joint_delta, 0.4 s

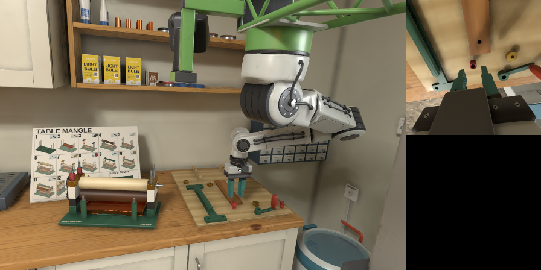R joints 75 81 -124 140 57 -77 69, 643 -71 975, 0 0 -100, 5 -100 0, 34. Torso joints 574. Base. Camera -210 300 1423, 94 -25 -23, -24 -97 6

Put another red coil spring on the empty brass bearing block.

R498486487487484503502500 B500500500
